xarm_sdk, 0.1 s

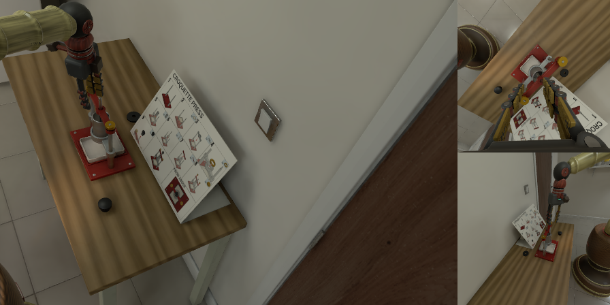R 574 249 1069, 12 6 -99, 78 61 13, 46. Base. Camera 203 -582 1944, 52 40 -75, 77 -61 20
arm.set_servo_cartesian([573.6, 249.2, 1068.9, 172.5, 1.6, 127.7])
arm.set_gripper_position(296)
base.move(0.0, 0.0, 0.0)

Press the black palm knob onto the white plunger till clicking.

arm.set_servo_cartesian([548.0, 207.8, 1051.4, 170.3, 5.6, 141.6])
arm.set_gripper_position(402)
